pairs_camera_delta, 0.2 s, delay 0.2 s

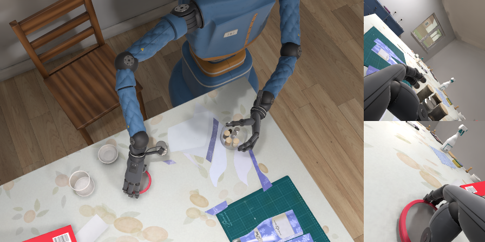R -176 250 1681, 1 44 90, -30 86 -42, 96, tips 17 -17 119, 29 105 124, 6 105 124, -17 98 121. L 214 61 1620, -91 38 -16, -41 -82 40, 93, tips 17 11 123, 28 -100 124, 6 -98 125, -17 -91 121. Camera 1640, -2 -42 -91

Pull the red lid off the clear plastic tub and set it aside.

R: position x=+0 y=+1 z=+3 rotation rx=+0.3 ry=+0.2 rz=+0.0 thumb thumb_x=+0 thumb_y=-3 thumb_z=-2 index index_x=+1 index_y=+4 index_z=-3 middle middle_x=+0 middle_y=+2 middle_z=+0 ring ring_x=+0 ring_y=+3 ring_z=+1 | L: position x=+0 y=+1 z=+0 grip=-15 thumb thumb_x=+1 thumb_y=-20 thumb_z=+4 index index_x=-1 index_y=+15 index_z=+2 middle middle_x=-1 middle_y=+9 middle_z=+1 ring ring_x=+0 ring_y=+0 ring_z=+0
